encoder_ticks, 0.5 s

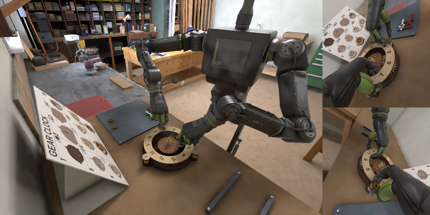R joints 79 51 -97 109 76 -41 3, 454 -119 910, -1 0 -100, 53 85 0, 15, tips 15 33 123, 23 60 125, 6 66 125, -10 43 56, -22 42 51. L joints 37 27 -45 107 46 -73 1, 466 46 895, 2 -1 -100, -63 78 -2, 26, tips 15 -27 124, 23 -67 125, 6 -68 125, -10 -43 56, -22 -42 51. Torso joints 459. Base. Camera 886 252 1362, -63 -55 -54, -67 75 2
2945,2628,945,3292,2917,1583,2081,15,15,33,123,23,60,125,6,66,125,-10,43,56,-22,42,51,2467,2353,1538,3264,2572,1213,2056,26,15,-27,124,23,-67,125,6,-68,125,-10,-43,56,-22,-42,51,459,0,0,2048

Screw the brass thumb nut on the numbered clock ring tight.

2849,2560,1026,3417,2457,1229,2877,0,17,44,120,22,53,123,6,58,122,-10,43,56,-21,41,51,2466,2354,1539,3264,2572,1214,2055,11,15,-43,120,23,-59,123,6,-60,123,-10,-43,56,-22,-42,51,459,0,0,2048
